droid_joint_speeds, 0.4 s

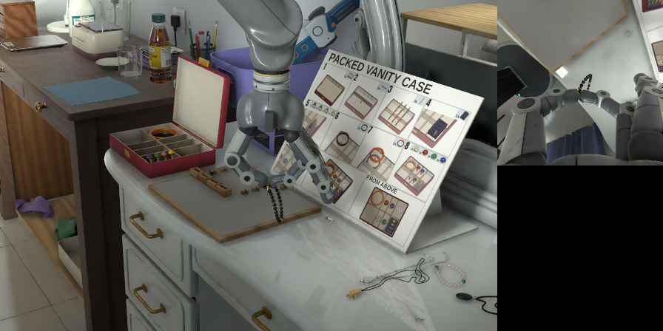R joints 4 33 -5 103 -10 51 5, 599 -67 119, 0 0 -100, 88 -48 0, 1, tips 0 -13 158, 30 102 173, 0 11 160, -30 102 173. Torso joints 743. Camera 101 -1038 613, 39 83 -39, 91 -42 2

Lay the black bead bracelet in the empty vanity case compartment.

[-0.14, -0.10, 0.12, 0.09, -0.09, 0.01, -0.15, 1.00, 0.000, 0.000, 0.000, 0.000, 0.000, 0.000, 0.000, 0.000, 0.000, 0.000, 0.000, 0.000, 0.000]
